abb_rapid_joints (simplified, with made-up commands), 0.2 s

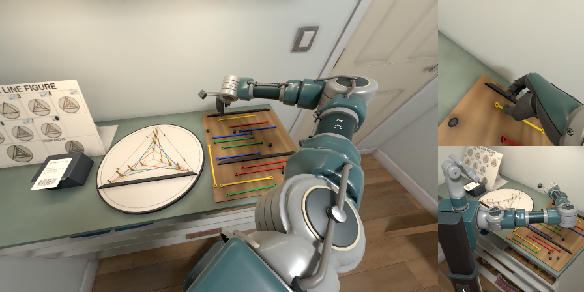R joints 102 85 -113 103 51 -59 67, 519 -483 62, 4 -4 -100, 82 -58 6, 17, tips 15 31 124, 24 63 126, 7 63 125, -10 40 66, -21 39 59. Torso joints 632. Base. Head -45 51. Camera 106 -59 527, 44 -44 -78, -71 -71 0
MoveAbsJ [101.9,84.7,-112.8,102.8,50.7,-58.6,67.5], v10, fine, tool0;
g_MoveTo 17.3;
Set_thumb [14.9,30.7,124.5];
Set_index [23.6,62.9,125.6];
Set_middle [6.9,63.0,125.3];
Set_ring [-9.6,39.7,66.1];
Set_little [-21.3,39.1,59.2];
Set_torso [631.6];
Set_base [0.0,0.0,0.0];
Set_head [-44.9,51.1];

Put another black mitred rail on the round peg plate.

MoveAbsJ [100.7,88.9,-111.4,97.4,53.9,-53.2,58.4], v300, fine, tool0;
Set_thumb [14.7,30.8,124.4];
Set_index [23.6,63.0,125.6];
Set_middle [6.9,63.1,125.2];
Set_ring [-9.6,39.7,66.2];
Set_little [-21.1,39.2,59.2];
Set_base [-0.1,0.1,0.0];
Set_head [-44.8,51.1];
